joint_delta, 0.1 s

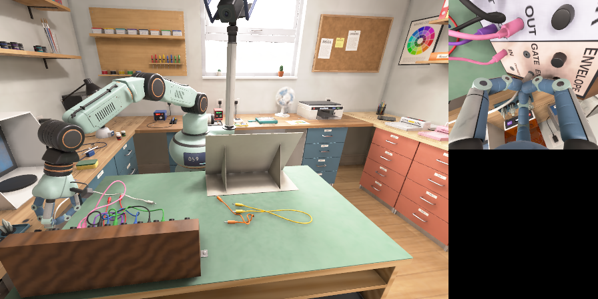R joints 29 62 46 -4 50 19, 643 -395 933, 22 -23 -95, 66 -68 32, 1, tips 0 -9 133, 4 3 130, -9 6 133. Torso joints 307. Base. Camera 1140 13 1339, -92 13 -38, 13 99 1

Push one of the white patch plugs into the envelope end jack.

R498516476501507500512t500520484i481489480m524485475 B500500500
